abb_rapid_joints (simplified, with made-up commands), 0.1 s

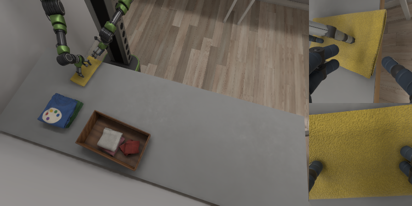R joints -28 14 61 24 -107 37, 407 5 802, 1 0 -100, 99 -15 1, 108, tips 0 -63 146, 12 62 146, -12 63 147. L joints -16 -34 108 26 -74 -12, 274 65 847, 53 -53 -67, -78 0 -62, 59, tips 0 39 145, 12 -38 147, -12 -38 147. Torso joints 762. Base. Camera 887 732 1835, -33 -9 -94, -28 96 1
T_ROB_R: MoveAbsJ [-28.4,14.1,61.0,23.9,-107.0,37.4], v10, fine, tool0;
T_ROB_R: g_MoveTo 108.3;
T_ROB_R: Set_thumb [0.0,-63.1,145.6];
T_ROB_R: Set_index [11.5,62.1,146.5];
T_ROB_R: Set_middle [-11.5,62.6,146.6];
T_ROB_L: MoveAbsJ [-16.3,-34.3,107.7,25.6,-74.1,-11.5], v10, fine, tool0;
T_ROB_L: g_MoveTo 59.4;
T_ROB_L: Set_thumb [0.0,38.9,145.4];
T_ROB_L: Set_index [11.5,-37.8,146.7];
T_ROB_L: Set_middle [-11.5,-37.5,146.7];
Set_torso [762.4];
Set_base [0.0,0.0,0.0];

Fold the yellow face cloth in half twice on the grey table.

T_ROB_R: MoveAbsJ [-29.5,13.3,61.7,22.1,-108.2,34.3], v80, fine, tool0;
T_ROB_R: g_MoveTo 107.4;
T_ROB_R: Set_thumb [0.0,-63.2,145.9];
T_ROB_R: Set_index [11.5,60.6,146.8];
T_ROB_R: Set_middle [-11.5,62.0,146.9];
T_ROB_L: MoveAbsJ [-16.2,-34.3,107.8,25.6,-74.1,-11.5], v10, fine, tool0;
T_ROB_L: g_MoveTo 59.9;
T_ROB_L: Set_thumb [0.0,39.1,145.4];
T_ROB_L: Set_index [11.5,-38.1,146.8];
T_ROB_L: Set_middle [-11.5,-37.9,146.8];
Set_base [-0.1,0.0,0.0];
